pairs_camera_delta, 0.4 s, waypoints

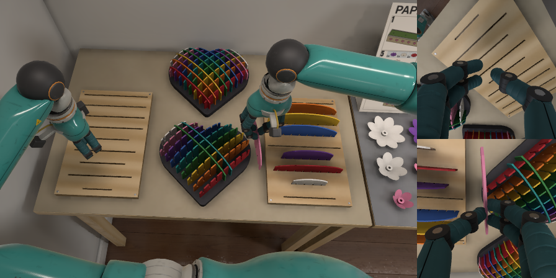R 114 -19 760, -8 48 87, -99 5 -12, 0, tips 0 -8 144, 12 7 146, -12 6 146. L -280 13 753, -1 45 89, -68 -66 32, 10, tips 0 14 146, 12 -13 146, -12 -13 147. Base. Camera 819, 1 -46 -89

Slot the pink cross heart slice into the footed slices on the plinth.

R: position x=-54 y=-30 z=+28 rotation rx=+0.9 ry=-16.7 rz=-30.7 grip=+1 thumb thumb_x=+0 thumb_y=+17 thumb_z=-10 index index_x=+0 index_y=-15 index_z=-7 middle middle_x=+0 middle_y=-15 middle_z=-8 | L: position x=+0 y=+0 z=+0 rotation rx=+0.0 ry=+0.1 rz=+0.0 grip=+1 thumb thumb_x=+0 thumb_y=+0 thumb_z=+0 index index_x=+0 index_y=+0 index_z=+0 middle middle_x=+0 middle_y=+0 middle_z=+0 | base forward=+0 left=+0 turn_left=+0.0
